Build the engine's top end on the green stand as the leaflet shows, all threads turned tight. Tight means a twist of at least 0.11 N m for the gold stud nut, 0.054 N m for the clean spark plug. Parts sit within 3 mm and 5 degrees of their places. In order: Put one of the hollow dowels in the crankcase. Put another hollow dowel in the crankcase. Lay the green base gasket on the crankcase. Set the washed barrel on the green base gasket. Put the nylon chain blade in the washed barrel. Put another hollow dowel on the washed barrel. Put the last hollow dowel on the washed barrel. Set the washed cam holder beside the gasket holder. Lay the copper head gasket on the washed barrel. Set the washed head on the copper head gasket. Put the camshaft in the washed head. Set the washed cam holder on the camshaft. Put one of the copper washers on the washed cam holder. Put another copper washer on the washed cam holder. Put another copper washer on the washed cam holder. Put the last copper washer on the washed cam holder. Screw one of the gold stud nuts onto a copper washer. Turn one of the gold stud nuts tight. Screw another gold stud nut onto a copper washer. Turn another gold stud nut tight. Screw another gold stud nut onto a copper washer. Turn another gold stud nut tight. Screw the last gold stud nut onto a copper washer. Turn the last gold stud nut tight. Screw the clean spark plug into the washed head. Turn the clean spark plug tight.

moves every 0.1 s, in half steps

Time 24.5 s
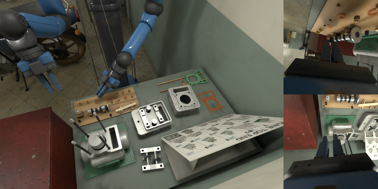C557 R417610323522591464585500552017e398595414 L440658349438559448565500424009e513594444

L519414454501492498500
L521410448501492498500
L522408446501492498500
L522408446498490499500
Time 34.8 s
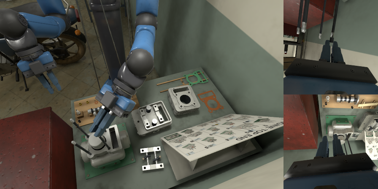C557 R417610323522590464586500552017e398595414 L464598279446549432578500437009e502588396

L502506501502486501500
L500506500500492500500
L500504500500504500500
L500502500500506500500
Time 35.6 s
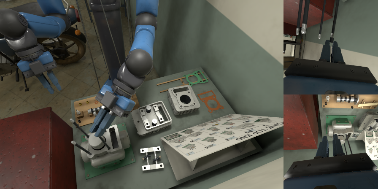C557 R417610323522590464585500552017e398595414 L464599279447548430580500440009e502589397

L500534500506500496500
L500546500512500492500
L499550497515500489500
L499542497515500489500
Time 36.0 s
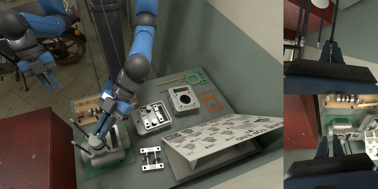C557 R417610323522591464586500552017e398595414 L464607279450555433580500440009e502589396

L499536497509500493500
L500534500504500495500
L498546499
L500558500
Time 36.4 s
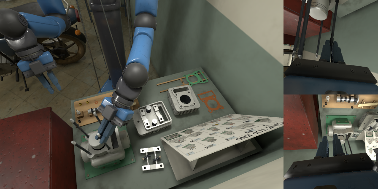C557 R417610323522590464585500552017e398595414 L464617279451559435580499440009e501588395

L500566500
L500568500502500501500
L500566500
L500564500
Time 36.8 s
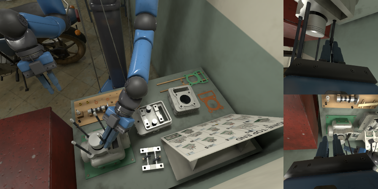C557 R417610323522591464586500552017e398595414 L464632278451559436580500440010e501588395

L500554500
L500542500
L500532500
L500524500500498500500
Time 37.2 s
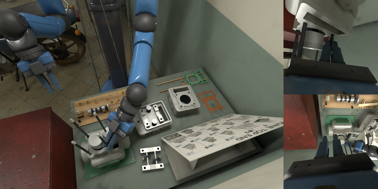C557 R417610323522591464586500552017e398595414 L464641278451559436580500440010e501587394

L499514497500492500500
L497508497500490500500
L502504496500506500500
L503502499500520500500
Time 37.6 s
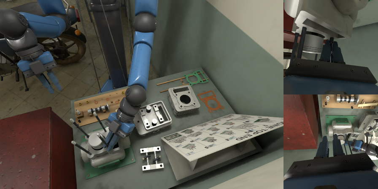C557 R417610323522590464585500552017e398595414 L464642278452559435581500441010e501587393

L506502500500504500500
L505502504498482499500
L500502504499496497500
L496500505501518498500
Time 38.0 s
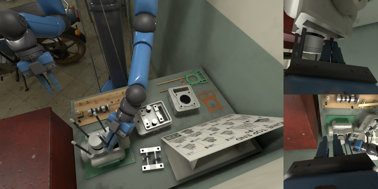C557 R417610323522591464585500552017e398595414 L464643279451559436579499439010e501587394

L496502500502504501500
L497502497502482501500
L498500499500496500500
L499500502498518499500
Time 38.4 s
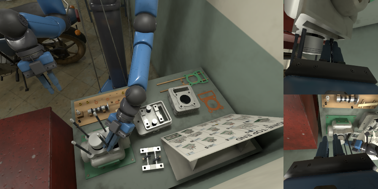C557 R417610323522591464585500552017e399595414 L464643279451559436579500439010e501587393

L502502501500504500500
L503504499500480500500
L500502500498488499500
L499500502500506500500
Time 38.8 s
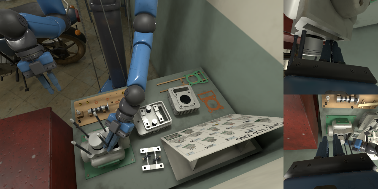C557 R417610323522591464586500552017e398595414 L464644279453559434581500442010e500587394

L500500500499508502500
L500500500500504500500
hold
L500498500500500500500
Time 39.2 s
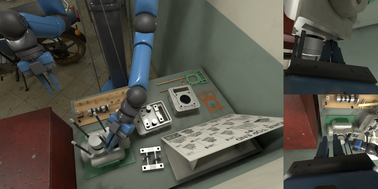C557 R417610323522591464586500552017e398595414 L464644278451559436580500439010e501587393

L500500500500500500510
L502500501500500500507
hold
hold
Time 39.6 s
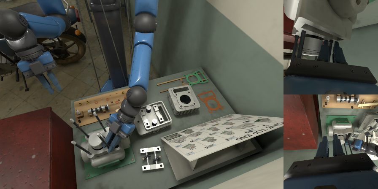C557 R417610323522591464586500552017e398595414 L464644279451559436580500440017e501587392

hold
hold
L506490511500500500511
L515480521
L530478532500498500500
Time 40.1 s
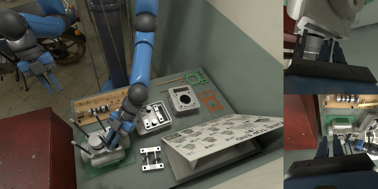C557 R417610323522591464585500552017e398595414 L465642281451559436580500440019e502588396

L542478539502498501500
L556490542506496500500
L566504540509492499500
L579512541512490498500
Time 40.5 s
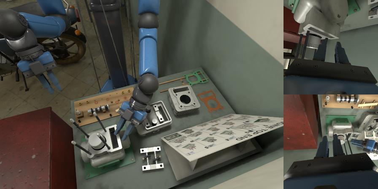C557 R417610323522590464585500552017e398595414 L477640290454562437582502443028e505592406

L590514545514488497500
L592512550516486498500
L591512552516486498500
L593510553517486496500
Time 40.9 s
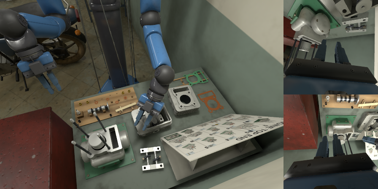C557 R417610323522591464585500552017e398595414 L495642299460569439587507451028e508594415

L593508553517486496500
L592510555517486494500
L590510556517486494500
L589508558517486494500
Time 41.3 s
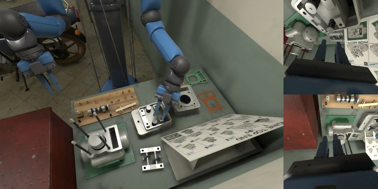C557 R417610323522591464585500552017e398595414 L518644314469578446592510462028e509595421

L588506560517484494500
L586508565517484494500
L585510567516484493500
L584510569515484495500
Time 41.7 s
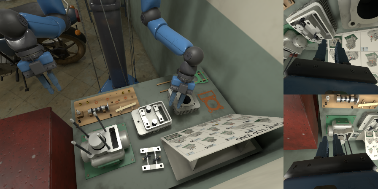C557 R417610323522591464585500552017e398595414 L534646326477585452596510473028e508595424

L582510570517482496500
L578510573517482494500
L577512577517482494500
L574516578517482494500
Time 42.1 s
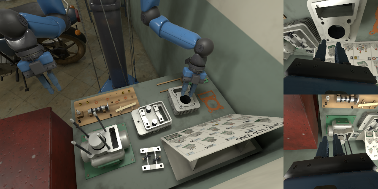C557 R417610323522591464585500552017e398595414 L554648345487591461599510490028e508595427

L572518579517482494500
L568522582517482494500
L566526583519482497500
L563530584519480497500
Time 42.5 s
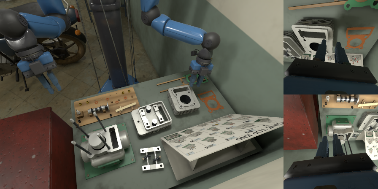C557 R417610323522591464585500552017e398595414 L569653363494596472600507504028e509595427

L561534583519480495500
L559538584521482496500
L554544585520482498500
L549548580522482498500
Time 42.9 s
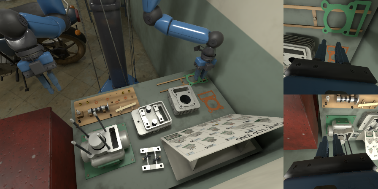C557 R417610323522591464585500552017e398595414 L581661382499599486598504520028e511595427

L543548574522482498500
L534538555518486499500
L520526536513492499500
L510510517
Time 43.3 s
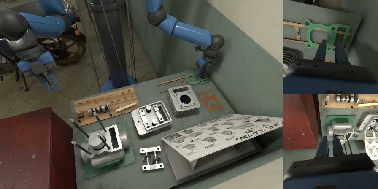C557 R417610323522591464585500552017e398595414 L588670394500600499595500530028e516594425

L502502505
hold
hold
hold
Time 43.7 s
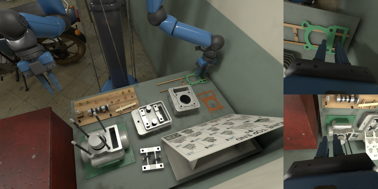C557 R417610323522591464586500552017e398595414 L588670395500600500595500530028e516594425

hold
L499498497
L497496497499500502500
hold
hold
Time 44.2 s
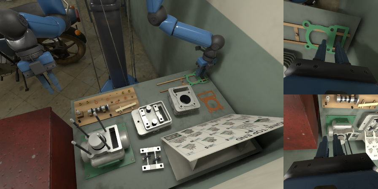C557 R417610323522591464586500552017e398595414 L588670395499600500595501530028e516594425

hold
L500510500
L500520500500498500500
L500526500
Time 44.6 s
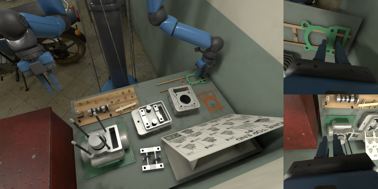C557 R417610323522591464586500552017e398595414 L588673395499600500595501531028e517594425

L501526498
L501520498
L502514501
L499508502
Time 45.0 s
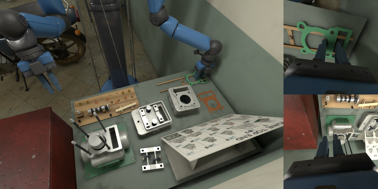C557 R417610323522591464586500552017e398595414 L588677395499600500595501531028e518594424

L500502500
hold
hold
L500500500500500500492
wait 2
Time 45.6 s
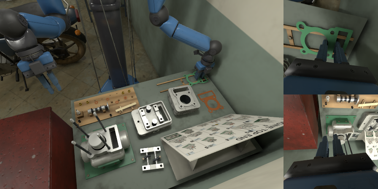C557 R417610323522591464586500552017e398595414 L588677395499600500595501531022e519594424

hold
hold
hold
L500488500
L497480501
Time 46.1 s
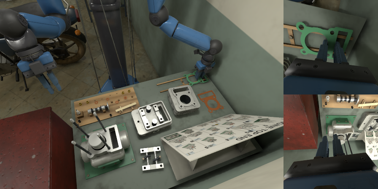C557 R417610323522591464586500552017e398595414 L588676395499600500595501531021e518594424

L485482500
L473490498
L474502496
L482514497
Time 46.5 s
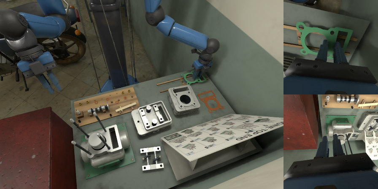C557 R417610323522591464586500552017e398595414 L583675394500600500595500531021e514595426

L491516501
L497514501500498500500
hold
hold
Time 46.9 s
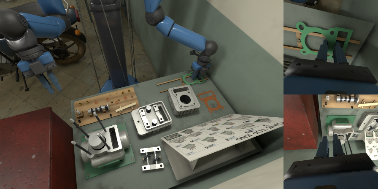C557 R417610323522591464586500552017e398595414 L583677394500600500595500532021e514595426

hold
L498500499500500500506
hold
L500500500
hold
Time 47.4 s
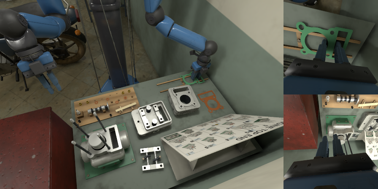C557 R417610323522591464586500552017e398595414 L583677394500600500595500532027e514595426

hold
hold
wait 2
L502486501
L506474500
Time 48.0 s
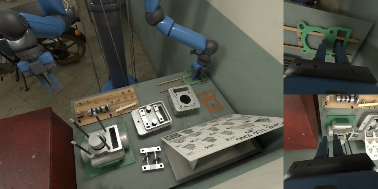C557 R417610323522591464586500552017e398595414 L583675394500600500595500532027e513595426

L524472505496500498500
L538476507494500498500
L528486505496500498500
hold
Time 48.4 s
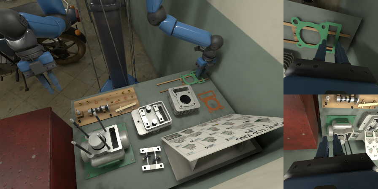C557 R417610323522591464586500552017e398595414 L589671395501600497595500532027e516594426

hold
hold
hold
hold
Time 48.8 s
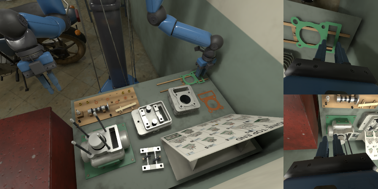C557 R417610323522591464586500552017e398595414 L589671395501600497595500532027e516594426

L516494502498500499492
L528488505496500498500
L520490504496500498500
hold
